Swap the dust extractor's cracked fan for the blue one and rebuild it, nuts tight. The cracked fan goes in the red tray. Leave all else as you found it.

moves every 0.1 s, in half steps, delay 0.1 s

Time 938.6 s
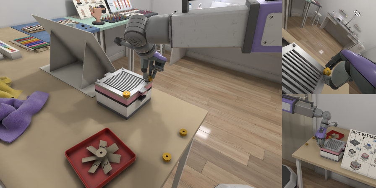C535 R511584400500600499549500587024t514527622i523567623m507566623r493529564l483531557e522529366

R504500500501408502500t501496500m499503500l500501510
R504498500501444502500i501500500l500500506
R503498501501478502500t501501501r500500506
Rt501502500r500500505l500500505
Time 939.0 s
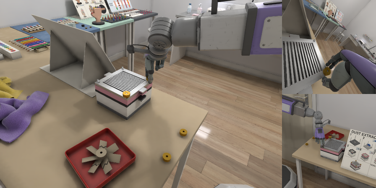C535 R512584400501600500498500600033t514523622i524571623m506571623r492530571l482531564e538528362

hold
Rt500502500i500499500m500499500r499502504l500502505
Rt500504500i500495500m500495500
Rt500504500r500501501
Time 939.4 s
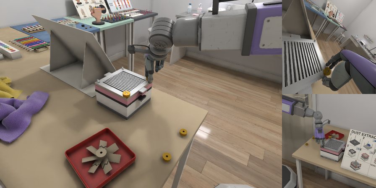C535 R512584400500600500498500600030t515525622i524570623m506570623r491531578l482531569e538529362

Rt500504500i500495500m500495500
Rt500504500i500495500m500495500
Rt500504500i500495499m500495500
Rt500505500i500499500m501500500
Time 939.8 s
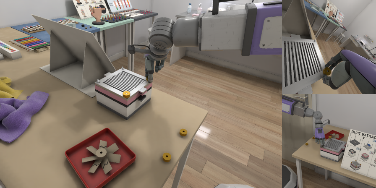C535 R512584400500600500498500600021t514528622i524564623m506565623r492532578l482532570e538529362

Rt501505499i499497500m500497499
Rt502516494i499492498m500492496r500499496l501500498
Rt504525489i498486496m499486494l501499496
Rt504528488i498485496m499485494r500499496l502499496
Rt505528488i497485496m499485494r500499496l502499496
R500498500500504500500r500499496l501500496
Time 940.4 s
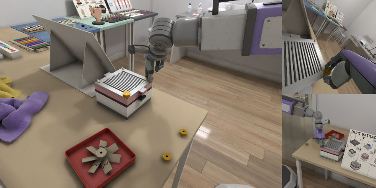C535 R512584400500600500498500600018t514530622i524562623m506563622r492531575l483531567e538529362

R500498500500516500500r500499496l501499496
R502498499500530500500r500499496l501499496
R502498499500536500500r500499496l501500496
R502498499500538500500t509528488r500499496l500500497
